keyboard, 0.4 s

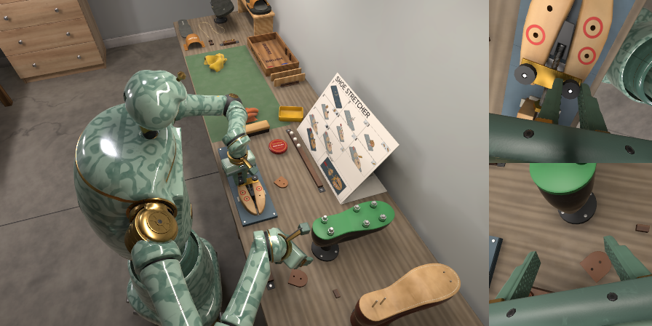R 116 895 441, 45 82 36, 63 0 -78, 84. L -57 949 745, 1 100 0, -91 1 -41, 21. Base. Camera 1015, -3 75 66, 100 4 0

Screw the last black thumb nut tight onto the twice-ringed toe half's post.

L> r1 q4 x21
